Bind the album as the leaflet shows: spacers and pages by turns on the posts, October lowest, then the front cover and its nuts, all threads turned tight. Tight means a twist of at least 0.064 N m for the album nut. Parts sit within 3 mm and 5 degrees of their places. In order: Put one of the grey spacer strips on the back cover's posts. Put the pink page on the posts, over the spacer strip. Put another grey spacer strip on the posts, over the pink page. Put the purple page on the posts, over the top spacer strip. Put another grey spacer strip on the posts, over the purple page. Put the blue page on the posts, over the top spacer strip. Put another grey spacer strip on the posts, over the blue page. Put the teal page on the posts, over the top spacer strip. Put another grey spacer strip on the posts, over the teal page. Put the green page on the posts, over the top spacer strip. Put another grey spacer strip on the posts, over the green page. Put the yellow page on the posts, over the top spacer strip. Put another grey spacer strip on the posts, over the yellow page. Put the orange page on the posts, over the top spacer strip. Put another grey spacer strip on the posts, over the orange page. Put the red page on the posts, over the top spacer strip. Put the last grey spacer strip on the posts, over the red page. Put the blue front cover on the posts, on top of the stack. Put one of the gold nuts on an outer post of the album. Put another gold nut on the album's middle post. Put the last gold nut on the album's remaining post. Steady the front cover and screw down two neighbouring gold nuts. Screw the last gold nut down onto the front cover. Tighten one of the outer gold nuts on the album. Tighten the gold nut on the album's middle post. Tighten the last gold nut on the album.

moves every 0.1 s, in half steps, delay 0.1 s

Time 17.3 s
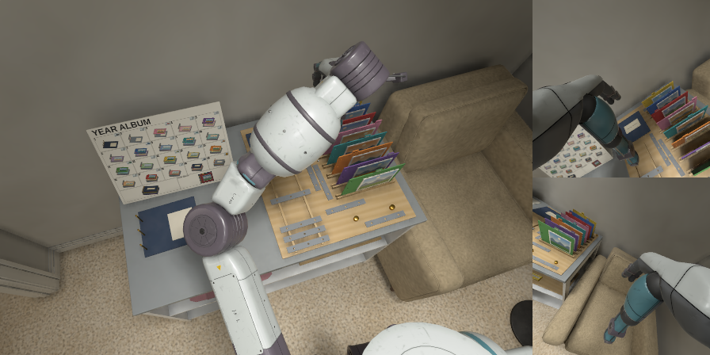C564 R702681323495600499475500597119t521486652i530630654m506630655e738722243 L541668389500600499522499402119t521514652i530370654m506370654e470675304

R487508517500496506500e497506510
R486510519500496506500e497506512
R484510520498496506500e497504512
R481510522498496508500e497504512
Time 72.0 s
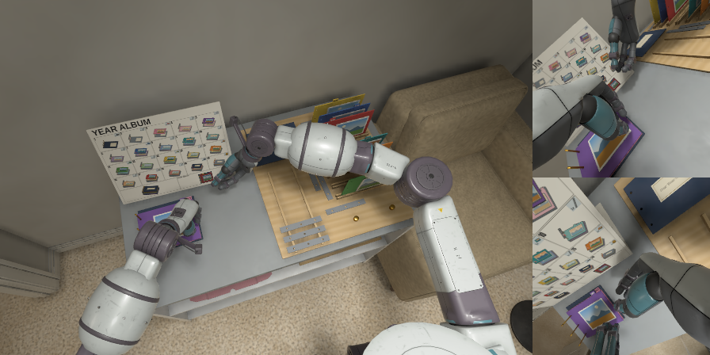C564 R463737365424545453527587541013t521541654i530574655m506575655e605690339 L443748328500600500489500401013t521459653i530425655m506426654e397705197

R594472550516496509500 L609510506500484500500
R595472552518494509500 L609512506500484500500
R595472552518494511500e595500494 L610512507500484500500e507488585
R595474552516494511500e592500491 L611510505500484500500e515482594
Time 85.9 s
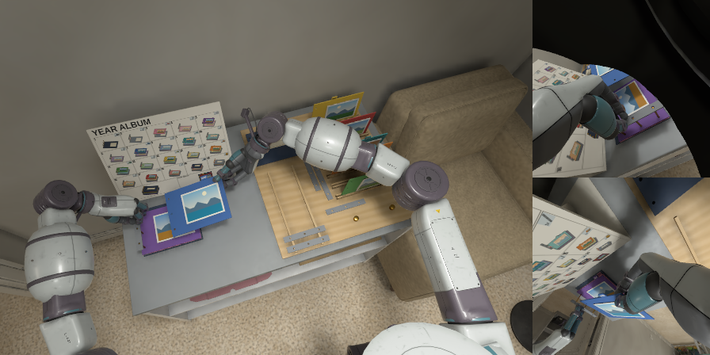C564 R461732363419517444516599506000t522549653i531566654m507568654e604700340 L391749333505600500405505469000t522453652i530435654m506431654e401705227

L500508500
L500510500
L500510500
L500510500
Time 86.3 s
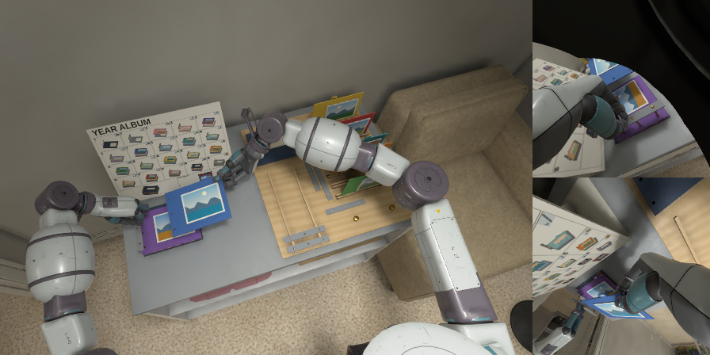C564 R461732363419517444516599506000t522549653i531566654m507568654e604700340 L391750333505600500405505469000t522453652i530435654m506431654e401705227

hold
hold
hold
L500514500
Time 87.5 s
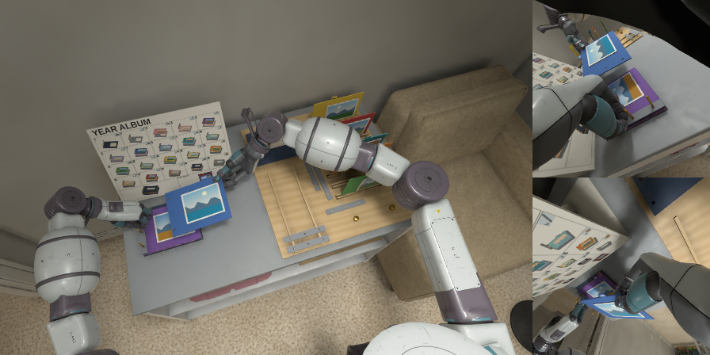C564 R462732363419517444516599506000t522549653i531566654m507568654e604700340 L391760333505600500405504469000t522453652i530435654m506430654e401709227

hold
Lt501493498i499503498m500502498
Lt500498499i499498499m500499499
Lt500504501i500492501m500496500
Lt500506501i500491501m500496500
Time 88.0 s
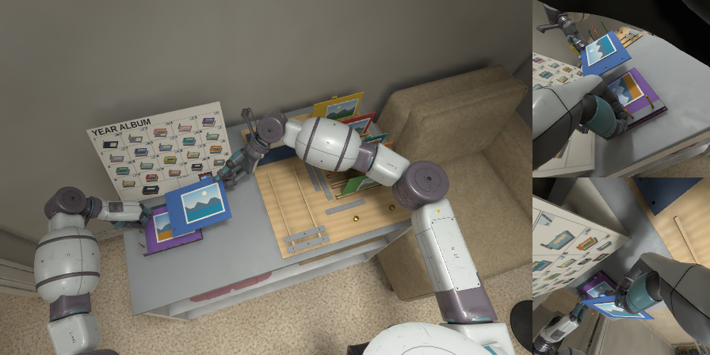C564 R461732363419517444516599506000t522549653i531566654m507568654e604700340 L391760333504600500405504469000t522452652i529434653m506429654e401709227

Lt500506502m499496501
hold
L500490500m500499500
L500470500
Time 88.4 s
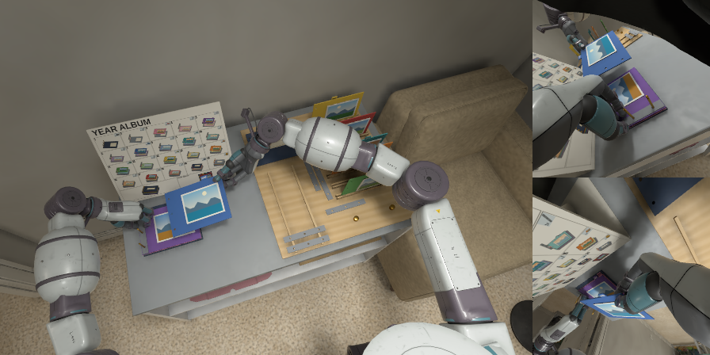C564 R461732363419517444516599506000t522549653i531566654m507568654e604700340 L391760333504600500405504469013t521459654i530426654m505425655e401709227

L500444500e502480501
L498422499500498500500e501470502
R490500497498498499500 L491428495499488502500
R469506491496498501500 L479458492499476502500
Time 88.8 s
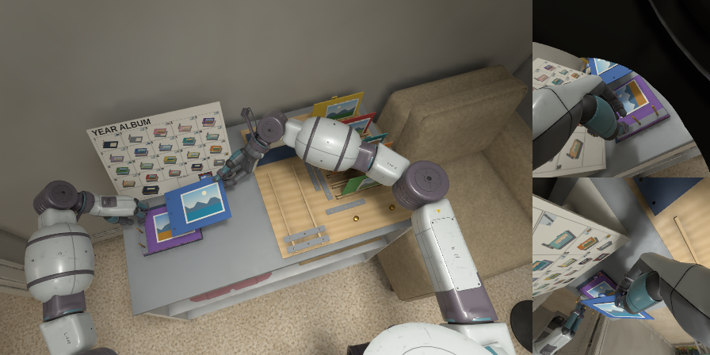C564 R461732363419517444516599506000t522549653i531566654m507568654e604699340 L390747333504600500405504468013t521459654i530426654m506425654e401705227

R442506484493500502500 L468484489500468500500
R420512475491500502500t506526490 L465496486500464500500
R408514472489500501500e406516479 L466496486500462500500
R404516471489500501500e400514471 L469494485499462502500
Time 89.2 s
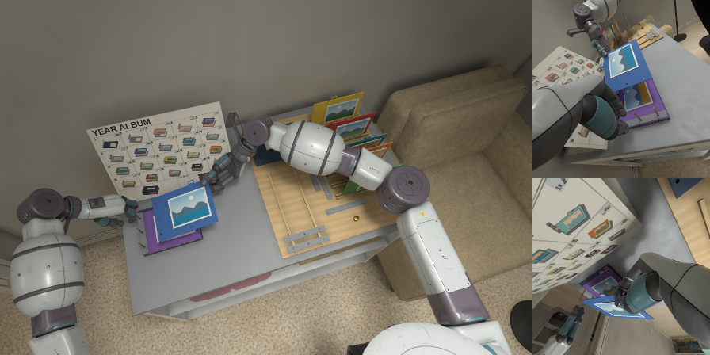C564 R448734359420513442515599501000t522549653i531566654m507568654e593703338 L384744330503600500416503446013t521459654i530426654m506425654e399704220

R418520474489502501500e415520471 L467494484501464502500
R441526481493502502500e438522478 L468492487501464502500
R467528491496502501500 L468494487500464500500
R488524499 L472494488500466500500
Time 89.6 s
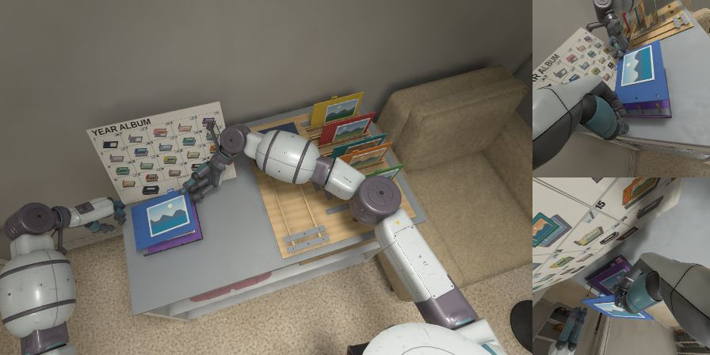C564 R433738354420509441515599495000t522549653i531566654m507568654e575707332 L377742327502600500434502425013t521459654i530426654m506425654e398704211

R498516501 L474496488501470502500
R500506500 L479496492501478502500
L485498494502484501500
L491498495500488500500
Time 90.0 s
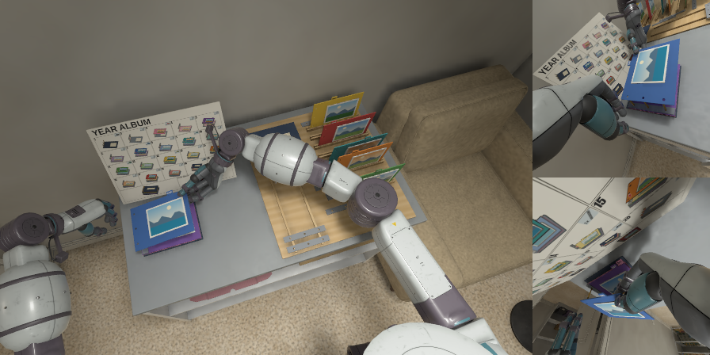C564 R432741354419509441515599494000t522549653i531566654m507568654e573709331 L372741325502600501450501414013t521459654i530426654m506425654e397704204

L495500496
hold
hold
R500500500
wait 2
R499504502
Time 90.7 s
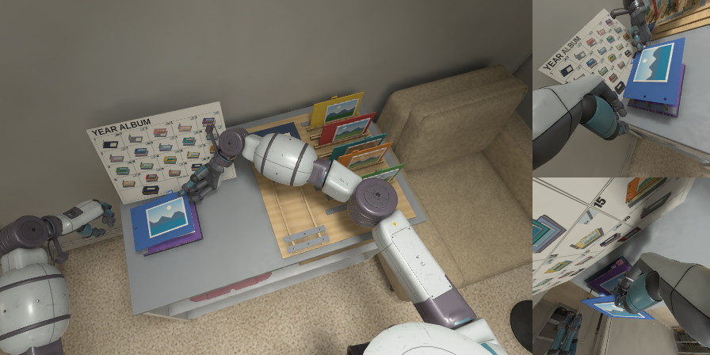C564 R432741354419509442515599494000t522549653i531566654m507568654e573709332 L371741325502600500453501412013t521459654i530426654m506425654e397704203

R499508504499500502500
R499510504501500502500
R499508504
R499506502
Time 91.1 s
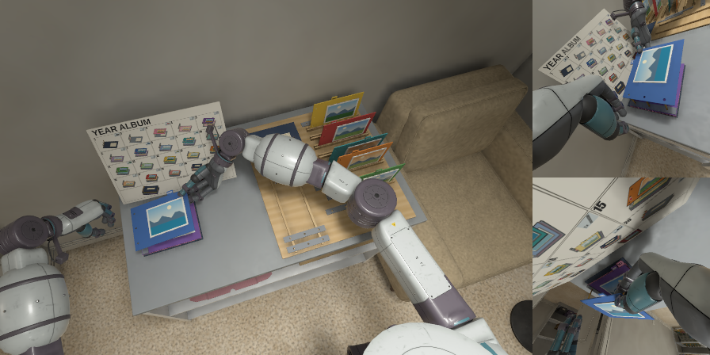C564 R432742355419508442514599495000t522549653i531566654m507568654e573710331 L371741325502600500453501412013t521459654i530426654m506425654e397704203

R500504500
R500504500
R502506501
R500508500
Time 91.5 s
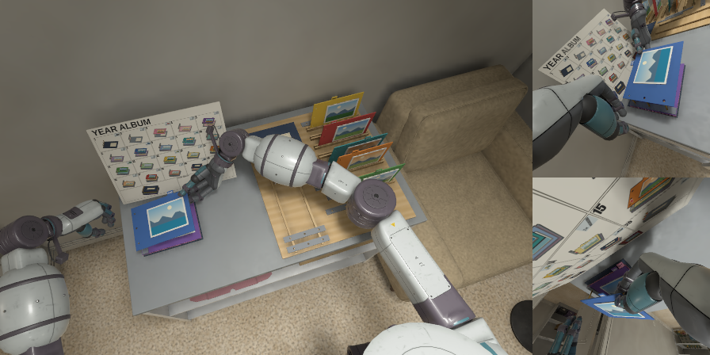C564 R432743355419508442514599495000t522549653i531566654m507568654e572710331 L371741325502600500453501412013t521459654i530426654m506425654e397704203

R500506500
R500504500
hold
hold
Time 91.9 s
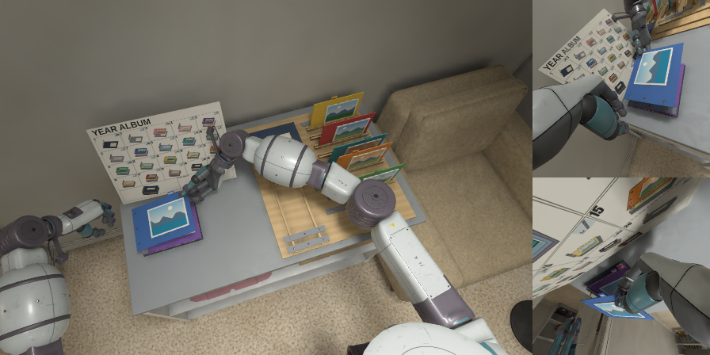C564 R432745355419508442514599495000t522549653i531566654m507568654e572711331 L371741325502600500453501412013t521459654i530426654m506425654e397704203

hold
R498508499501500496500
R498516499502500492500
R497518497503500490500
R496518499503500490500
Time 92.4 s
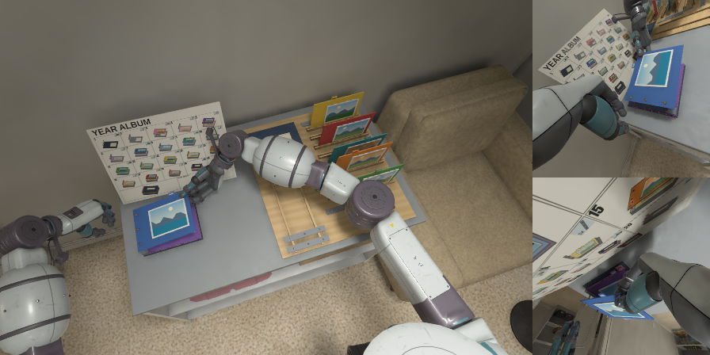C564 R432747355420511442517599496000t522549653i531566654m507568654e571711331 L371741325502600500453501412013t521459654i530426654m506425654e397704203

R496514499503500490500
R498510499502500492500
hold
R500502500
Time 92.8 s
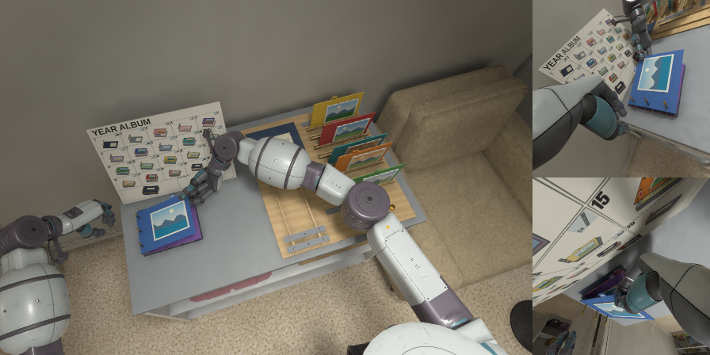C564 R431750355421518442523597498000t522549653i531566654m507568654e568710329 L371741325502600500453501412013t521459654i530426654m506425654e397704203

hold
hold
Rt504520493i499488496m500494497
Rt501507498i499496499m500498499
Rt500499500i500500499m500501500
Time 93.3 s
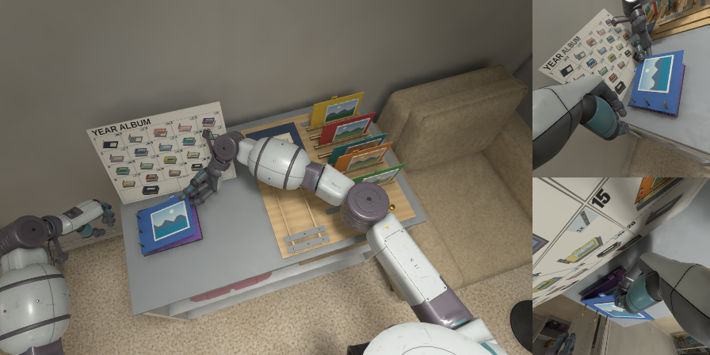C564 R431751355421518442523597498000t522549653i531566655m507568654e568710329 L371741325502600500453501412013t521459654i530426654m506425654e397704203

Ri500500499
Rt500500499i500501500
Rt501500500i500501500m500501500
Rt501498500i500503500m500503500
Rt500494500i500507500m500507500
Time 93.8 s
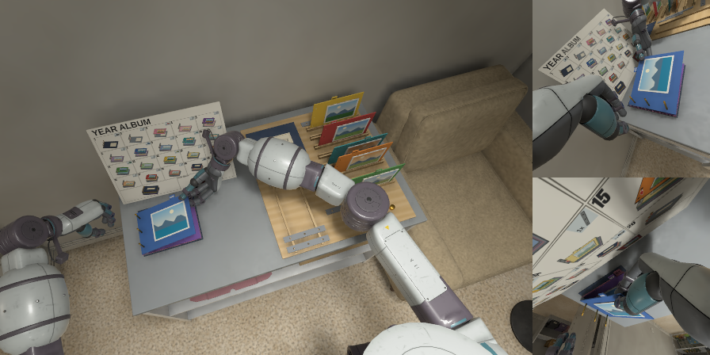C564 R431750355421518442523597498003t522546654i531568655m507570655e568710329 L371741325502600500453501412013t521459654i530426654m506425654e397704203

hold
Rt499497500m499503500
Ri499501500 L504500501500498500500
R501508496505500495500 L521502500500496500500
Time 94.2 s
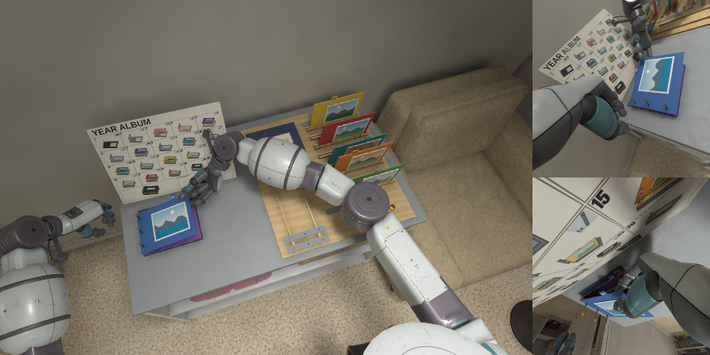C564 R431750355421518442523597498014t522541653i531575655m506577655e568710329 L371741325502600500453501412013t521459654i530426654m506425654e397704203

R506518493511498491500 L544504500500494500500
R519522491515498490500 L569504499500490500500
R534520491515498490500e538492519 L590506499500488500500
R544502492512498493500e558492523 L604508499502486501500
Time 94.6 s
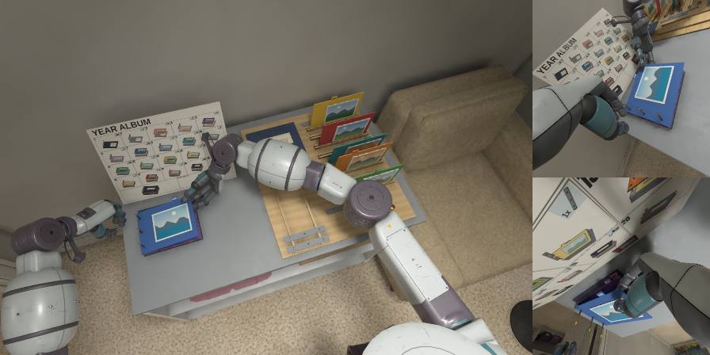C564 R433755353423527443529595507014t521541654i530575655m506577655e569708330 L382743325501600500459500409013t521459654i530426654m506425654e397705198

R554482495509498498500e567484527 L610510500502484501500
R565458506513498506500i500499500m500499500e587470531 L611508498500484500500
R574446519518496509500m500498500e598462528 L611508498501484498500
R585450529520496510500e607466524 L611508498501484498500
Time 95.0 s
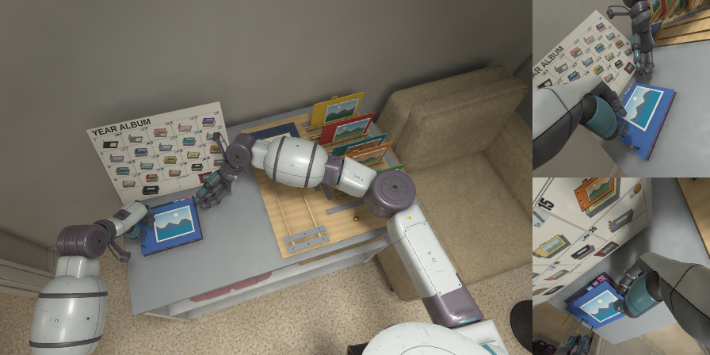C564 R446750354423532445528595516014t521541654i530575655m506576655e584705336 L405745325500600500470500405013t522459654i530426654m506425654e398706191

R593458531518496509500e609472521 L610510500501484498500
R598466534518496509500e612478515 L610512500501484498500
R598466534518496509500e607480510 L612512501501484498500
R599468532518494509500e612486503 L612510501500484500500
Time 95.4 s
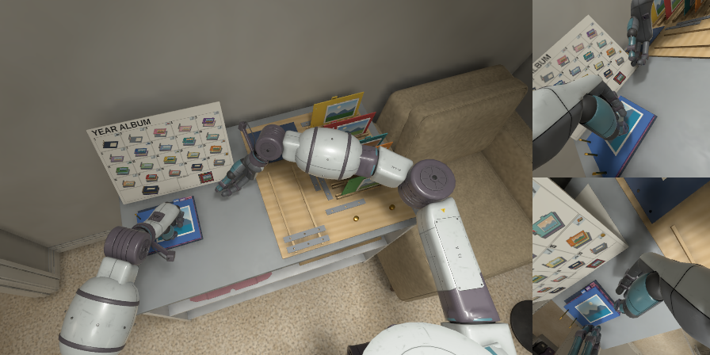C564 R466741360422534448521593530013t521541654i530574655m506574655e608698340 L429747324501600500482500402013t522459654i530426654m506425654e398706189

R599468532518494509500e609488498 L610510500500484500500
R598468534518496509500e604490494 L611510498501484498500
R598468534518496509500e603494490 L611510498501484498500e500490550
R599470532518496509500e602498485 L610510500500484500500e501488563
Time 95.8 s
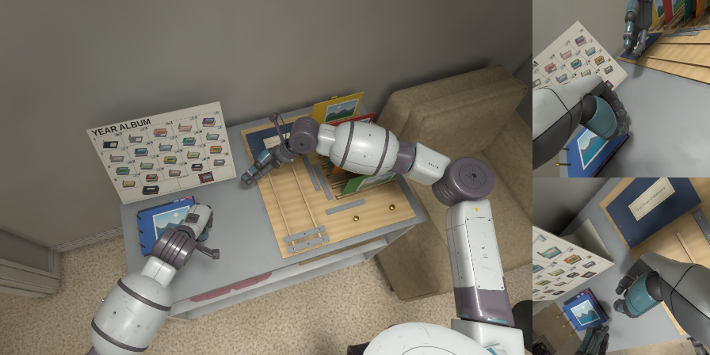C564 R487734367421536451513589544013t521541654i530574655m506574655e631695340 L453749324501600500494500400013t521459654i530426654m506425654e397706196

R599470532518496509500e599500481 L612510501500484500500e501488575
R598468534518496509500e596502477 L613512499500484500500e507490585
R598468534520496510500e593504474 L610510500500484500500e512490597
R599470532518496509500e592506470 L610510500500484500500e519488609
